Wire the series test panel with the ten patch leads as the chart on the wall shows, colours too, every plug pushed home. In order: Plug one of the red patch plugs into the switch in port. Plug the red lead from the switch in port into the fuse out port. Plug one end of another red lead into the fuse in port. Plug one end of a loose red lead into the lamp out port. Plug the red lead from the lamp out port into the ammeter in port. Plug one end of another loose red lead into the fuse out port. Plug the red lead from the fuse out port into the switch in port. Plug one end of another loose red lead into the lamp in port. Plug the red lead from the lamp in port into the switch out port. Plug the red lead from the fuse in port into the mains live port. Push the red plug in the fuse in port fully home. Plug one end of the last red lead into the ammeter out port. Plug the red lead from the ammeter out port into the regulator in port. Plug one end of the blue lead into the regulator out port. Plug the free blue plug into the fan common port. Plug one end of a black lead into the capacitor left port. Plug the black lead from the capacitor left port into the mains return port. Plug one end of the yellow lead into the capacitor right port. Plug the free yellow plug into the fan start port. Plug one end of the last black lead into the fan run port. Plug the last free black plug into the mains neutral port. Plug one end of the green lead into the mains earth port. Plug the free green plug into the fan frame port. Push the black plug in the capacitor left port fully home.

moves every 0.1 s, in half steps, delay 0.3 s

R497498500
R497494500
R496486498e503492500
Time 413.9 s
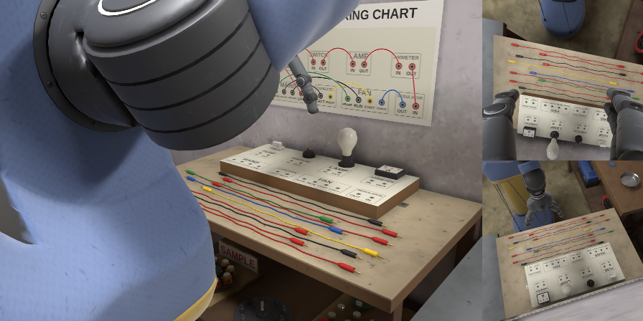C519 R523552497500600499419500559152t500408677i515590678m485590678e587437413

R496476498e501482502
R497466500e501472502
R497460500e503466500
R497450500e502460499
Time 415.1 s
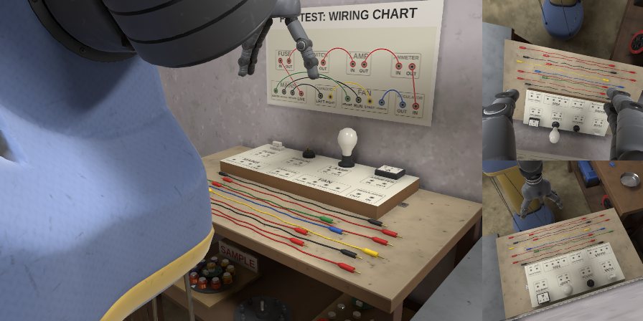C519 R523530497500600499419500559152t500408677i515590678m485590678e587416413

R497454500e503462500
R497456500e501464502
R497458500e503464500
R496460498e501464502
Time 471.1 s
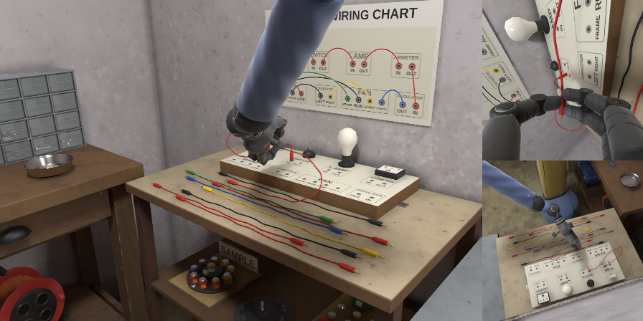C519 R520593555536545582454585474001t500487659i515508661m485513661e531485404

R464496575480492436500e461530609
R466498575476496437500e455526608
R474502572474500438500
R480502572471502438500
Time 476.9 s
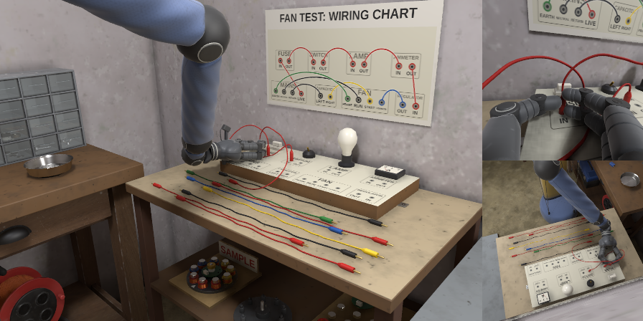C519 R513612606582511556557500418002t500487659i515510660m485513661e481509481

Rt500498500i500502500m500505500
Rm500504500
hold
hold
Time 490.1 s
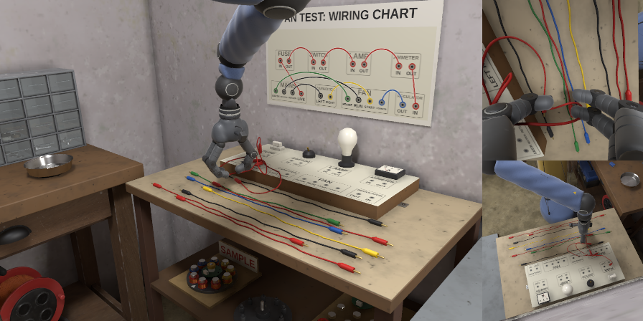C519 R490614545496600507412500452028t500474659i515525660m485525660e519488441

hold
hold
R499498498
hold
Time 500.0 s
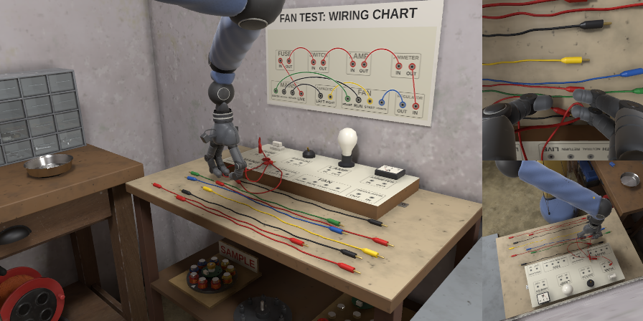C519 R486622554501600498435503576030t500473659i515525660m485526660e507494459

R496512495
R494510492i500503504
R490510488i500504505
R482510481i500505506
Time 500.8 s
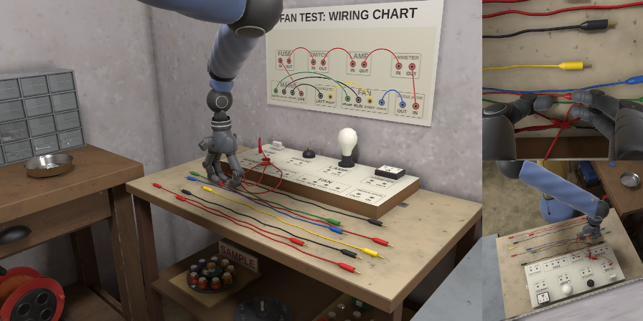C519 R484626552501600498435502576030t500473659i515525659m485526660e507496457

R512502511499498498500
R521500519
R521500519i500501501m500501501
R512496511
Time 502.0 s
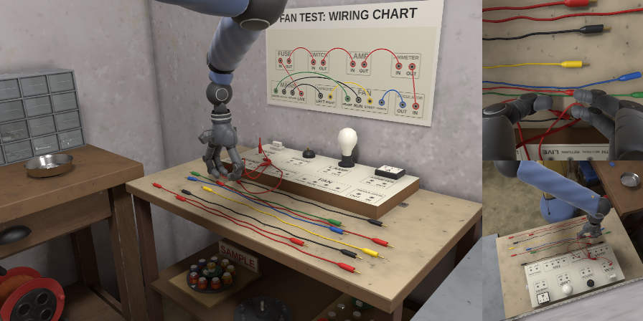C519 R486619553501600499435502576031t500473659i515526661m485526661e509492457

R508492509499502496500
R503496503
R500500500
hold
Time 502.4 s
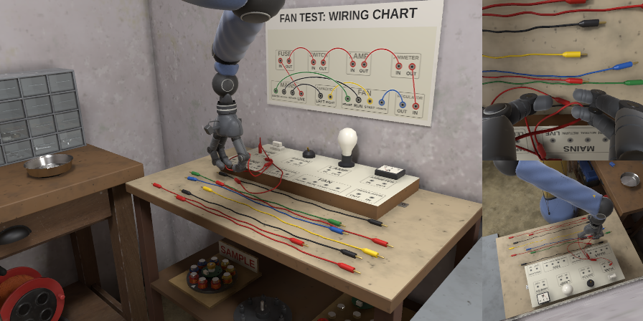C519 R489614557501600498435502576030t500473659i515526660m485526660e509489459

hold
hold
hold
hold
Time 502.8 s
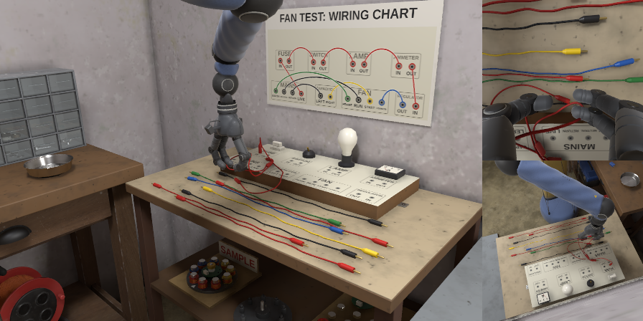C519 R490614557502600498435503576030t500473659i515526660m485526660e508489459

R483518486
R471538475e496522498
R479542481
R491532495500500500500
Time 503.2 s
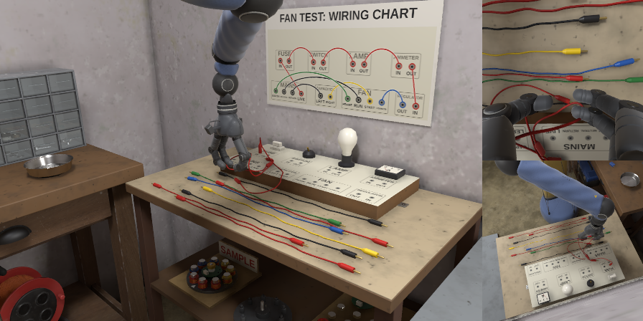C519 R490615557502600498435503576030t500473659i515526660m485526660e508490459

R496526498
R497518500
R499512498
R497510497i500502502
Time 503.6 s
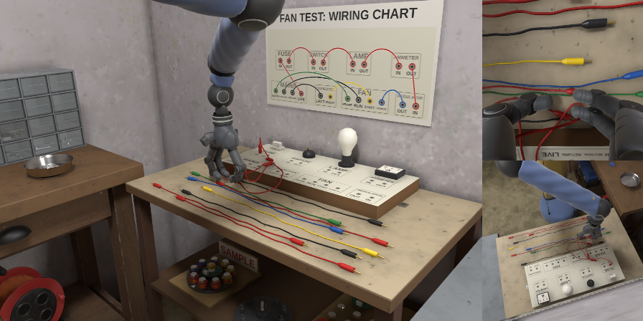C519 R486624554502600498435503576030t500473659i515526660m485526660e507494459

R496510493i500503503
R491510489i500503504
R482508481i500504505
R474508475i500504506
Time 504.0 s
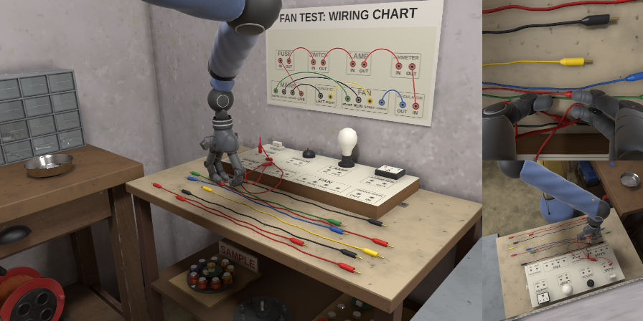C519 R486625554501600498435502576029t500473659i515523657m485526660e507495459

R474506475
R476500481i500499500m500500502
R493500495
R512498511i500498498
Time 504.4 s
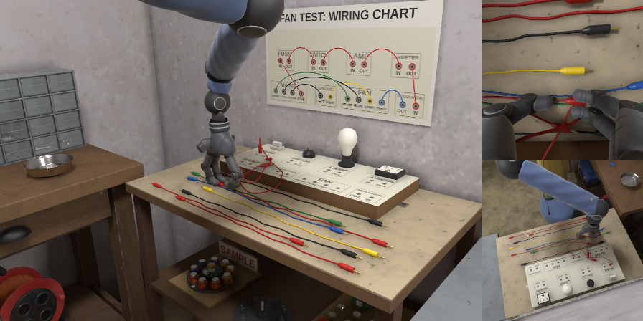C519 R482626550502600498435502576030t500473659i515527662m485525658e508496456

R521498519m500502502
R520498520
R512494511i500500499
R503486503
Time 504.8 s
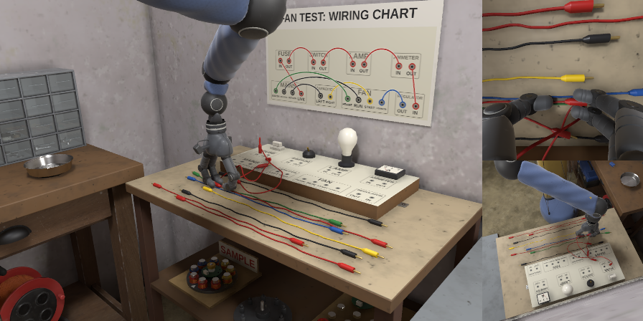C519 R483626550502600498435503576030t500473659i515526661m485525660e508496457

R499470498
R497456500e507476502
R502454506501498502500m500500499e507474502
R506460513501496504500i500500501
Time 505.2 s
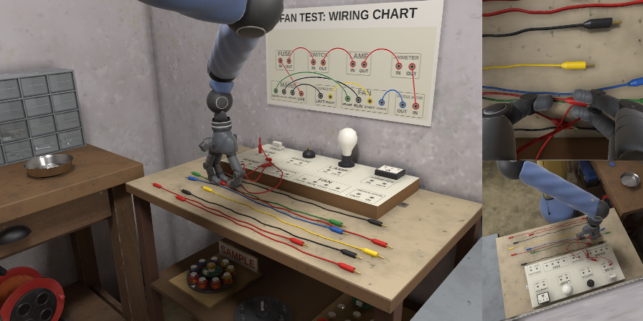C519 R485625553502600498435503576030t500473659i515525659m485526661e508495457

R510470515500498503500m500499499
R516476516499502498500
R514484514
R509492508497502497500
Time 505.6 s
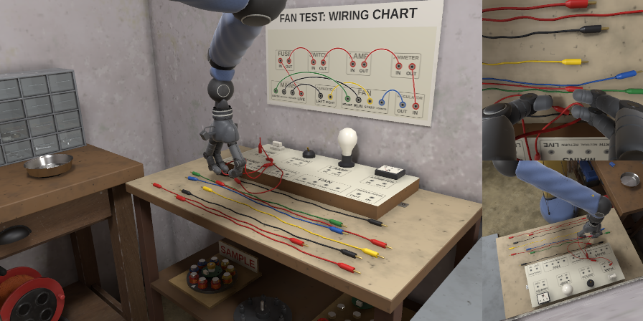C519 R486616554500600499434501575030t500473659i515525660m485526660e509490458

hold
R499498498
R499500498
hold
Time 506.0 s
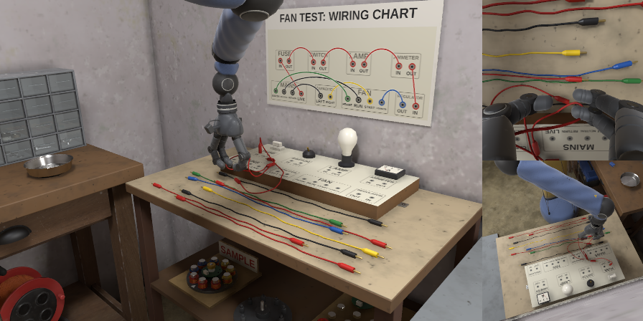C519 R490614557502600497435503576030t500473659i515525660m485526660e508488460

hold
hold
hold
hold
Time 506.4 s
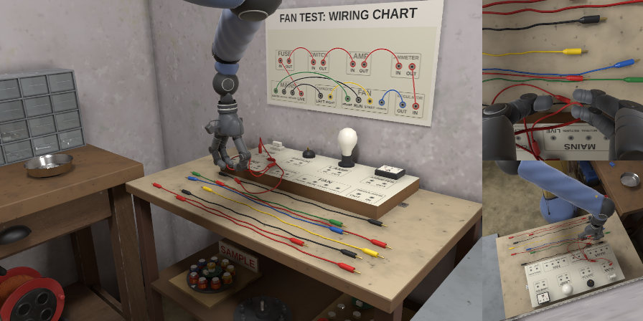C519 R490614557502600497435503576030t500473659i515525660m485526660e508489460

hold
hold
hold
hold
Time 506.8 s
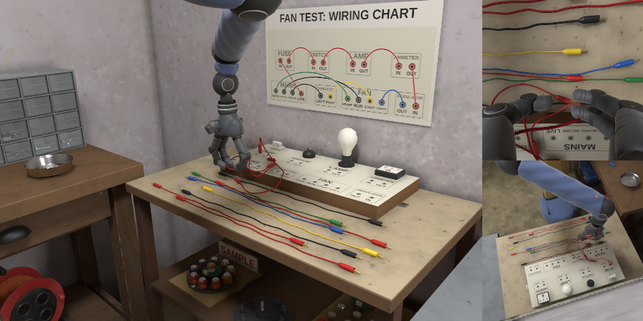C519 R490614557502600497435503576030t500473659i515525660m485526660e508489460

hold
R483518486502498499500
R469538476502496499500
R477542482
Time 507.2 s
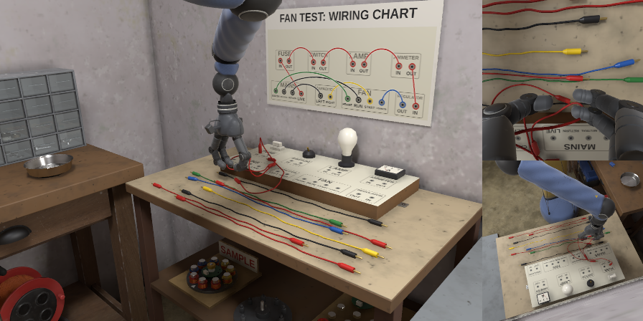C519 R490614557502600497435503576030t500473659i515525660m485526660e508489460

R491532495
R496526498
R500518500500500500500
R499512498
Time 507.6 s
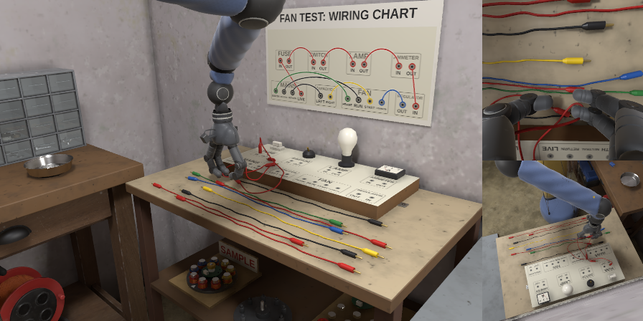C519 R486621554502600498434503575030t500473659i515525660m485526660e508493458

R497510497i500502502
R495510494
R490510488i500504504
R482508481i500505505e502504496
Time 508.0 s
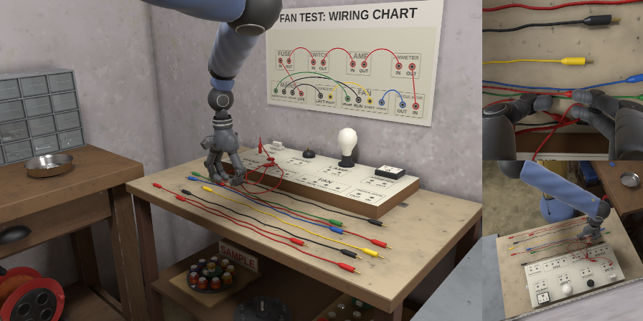C519 R486625554502600498434503575029t500473659i515523658m485526660e507495459

R475508477i500505505e502504496
R472498476i500501501
R475498479
R493498495i500499499m500502502
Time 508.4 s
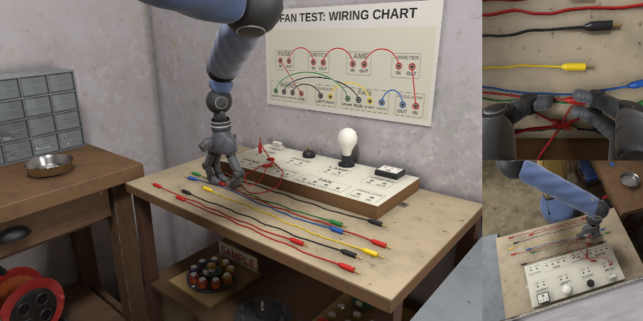C519 R484626552502600498434503575030t500473659i515527661m485525659e508496457

R513498513
R520498520i500498499
R518498519i500499499
R512494511i500499499
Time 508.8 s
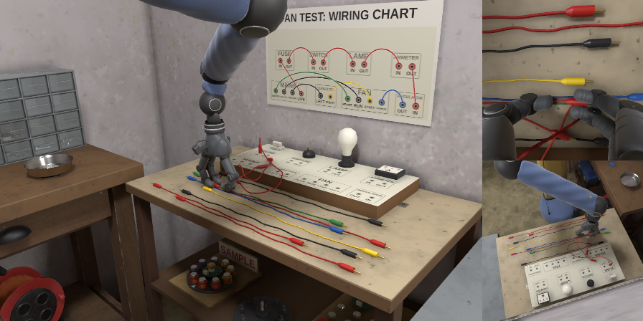C519 R482626549502600498434503575030t500473659i515527661m485525660e508496457

R503486503i500499499
R497470500
R497454500
R504452505501498504500m500500499
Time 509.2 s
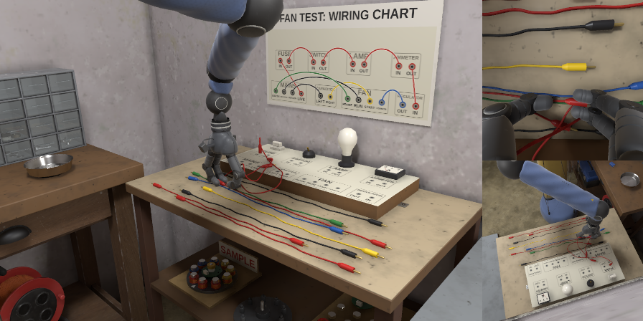C519 R485626552502600498434503575030t500473659i515525660m485526661e507495458

R509460511502496506500m500499499
R512470514
R514476517499502498500i500500501
R513484515496502495500e487486524
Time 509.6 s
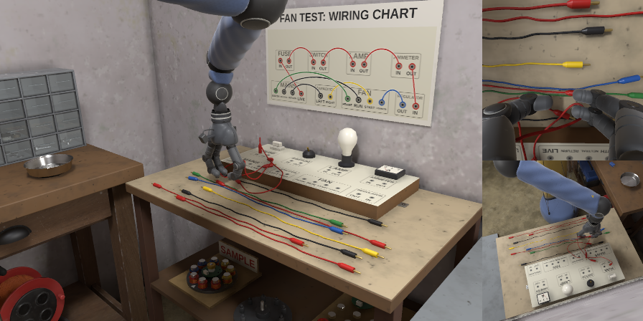C519 R486617553500600499433501574030t500473659i515525660m485526660e510491456

R508492509499502496500
R503496503500502497500
R502500499
R497500500
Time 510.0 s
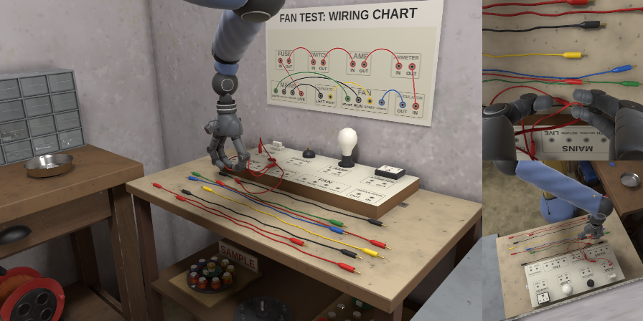C519 R489614557501600498433502574030t500473659i515525660m485526660e509488459

R497500500
hold
hold
hold
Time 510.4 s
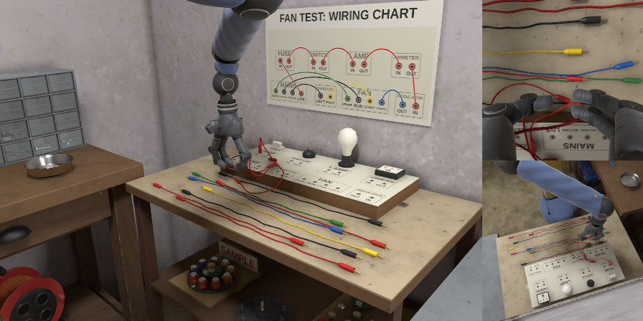C519 R490614557502600498434503575030t500473659i515525661m485526660e508488460

R483518486
R471538475499502498500
R477542482
R492532496
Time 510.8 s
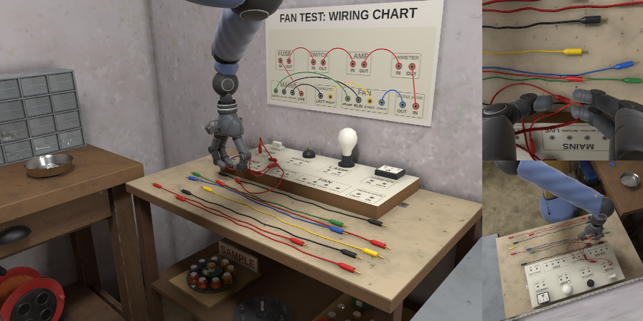C519 R490614557502600498434503575030t500473659i515525661m485526660e509489459

R497526500
R497518500
R499512498i500501500
R497510497i500503502
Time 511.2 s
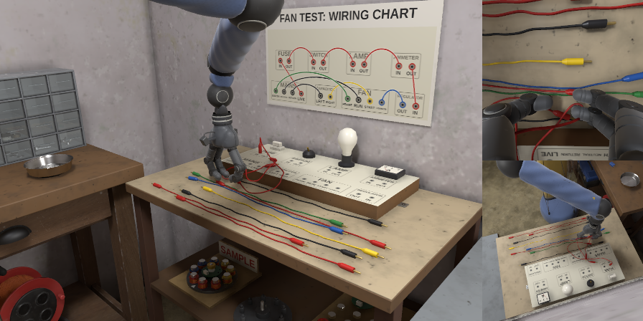C519 R486624554502600497434504575030t500473659i515525660m485525660e507495459

R494510492
R490508488i500504504
R480508480i500505505
R474508475i500505506e502504496
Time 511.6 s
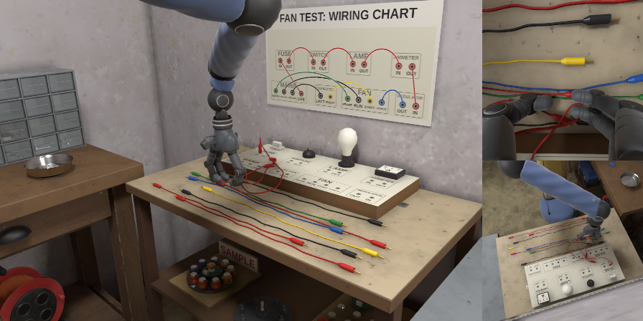C519 R486625554502600498434503575029t500473659i515523657m485525660e507495459

R466506471
R466500471i500500501m500501501
R487500490i500499499m500502502
R512500511
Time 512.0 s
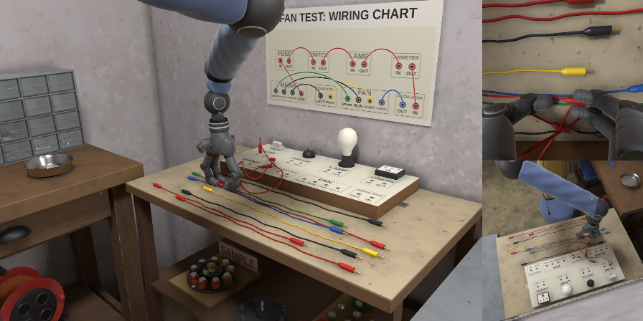C519 R482626550502600498434503575030t500473658i515527662m485525659e508496456

R524500522i500499498
R521498522
R510492512i500499499
R503486503m500502501
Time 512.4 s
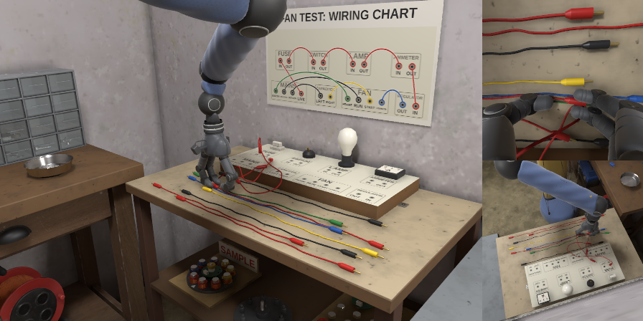C519 R482626549502600498434503575030t500473659i515526661m485525660e508496457

R497470500m500501501
R498456501m500500499
R505454506501498504500m500499499
R509460514504496507500
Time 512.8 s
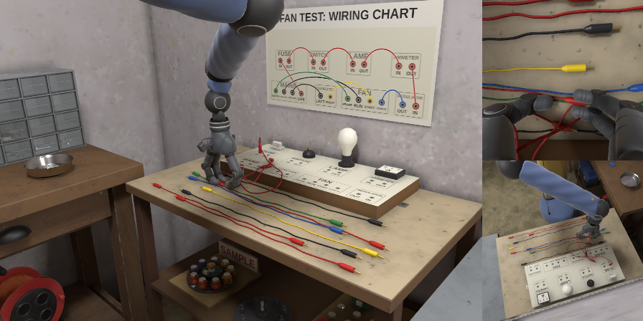C519 R484625552502600497434503575030t500473659i515526660m485526661e508494457

R514468517501498502500
R517476517497502497500
R513484515497502497500
R508492509499502496500
